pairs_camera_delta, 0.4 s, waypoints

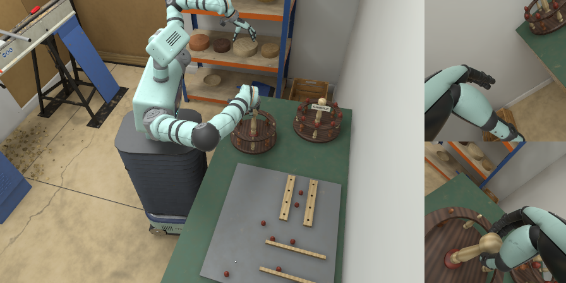R 181 -126 1386, 8 67 74, 44 -69 58, 29, tips 12 21 104, 20 62 105, 5 62 105. L 160 -515 1593, 8 66 75, -99 -2 13, 81, tips 13 10 103, 18 -89 104, 3 -90 105. Base. Camera 2014, -8 -66 -75

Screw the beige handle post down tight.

R: position x=+0 y=-2 z=+0 rotation rx=+4.1 ry=+33.3 rz=+37.7 grip=-15 thumb thumb_x=+2 thumb_y=+11 thumb_z=-2 index index_x=-1 index_y=-7 index_z=-1 middle middle_x=+0 middle_y=-7 middle_z=-2 | L: position x=+1 y=+0 z=+1 rotation rx=-0.1 ry=+0.0 rz=+0.0
